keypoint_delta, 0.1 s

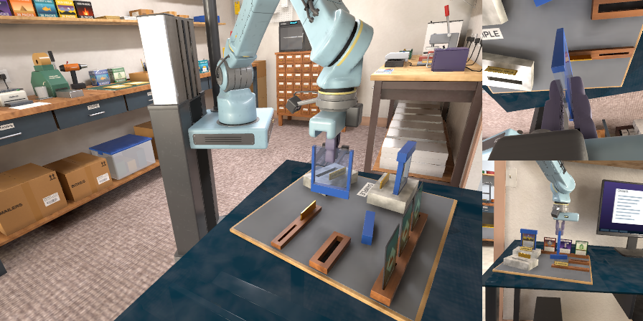R 162 205 485, 0 100 0, -55 0 -83, 9. Base. Camera 359, -3 40 92, 100 7 0

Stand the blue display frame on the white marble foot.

R509495525502500490494499511 B500500500
